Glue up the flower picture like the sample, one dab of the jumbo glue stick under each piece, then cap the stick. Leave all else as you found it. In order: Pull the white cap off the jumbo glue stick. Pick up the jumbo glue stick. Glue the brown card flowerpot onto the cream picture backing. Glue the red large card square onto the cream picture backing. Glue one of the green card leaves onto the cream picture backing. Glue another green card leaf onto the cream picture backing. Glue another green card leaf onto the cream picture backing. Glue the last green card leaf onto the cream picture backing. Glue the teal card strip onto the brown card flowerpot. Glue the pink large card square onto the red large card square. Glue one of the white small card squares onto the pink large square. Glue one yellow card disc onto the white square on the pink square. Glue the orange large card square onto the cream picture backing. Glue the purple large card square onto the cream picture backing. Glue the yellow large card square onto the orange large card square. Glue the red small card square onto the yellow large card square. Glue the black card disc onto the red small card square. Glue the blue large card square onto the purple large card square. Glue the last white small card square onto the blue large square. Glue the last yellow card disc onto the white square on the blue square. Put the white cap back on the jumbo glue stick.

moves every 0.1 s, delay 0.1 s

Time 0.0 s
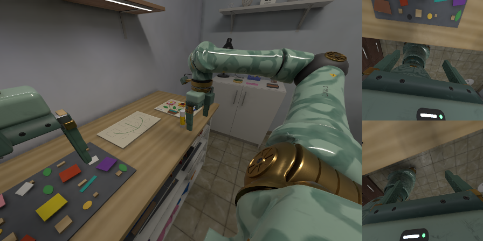C534 R514566349501600499561500579110e583516330 L445544275500600499561501579110e410494212 E447533

hold
B500499500
B500495501
B500490501
R501500501 B499485502
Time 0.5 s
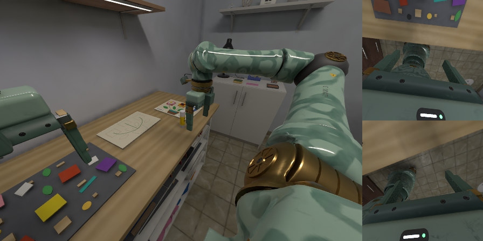C533 R514566349501600500561500579110e583516330 L445544275500600499561500579110e411494212 E447533

B499480502
L501499499 B499476503
R501500500 B499472503
B499467504
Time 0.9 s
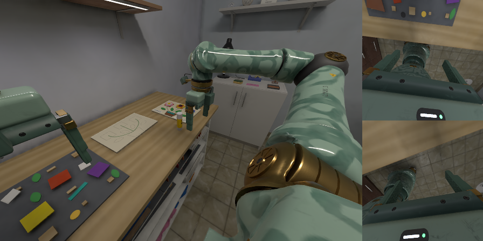C533 R514566349501600499561500579110e583516330 L445544274500600499561500579110e411494212 E447533

B499463505
B499459505
B499456505
B499453506
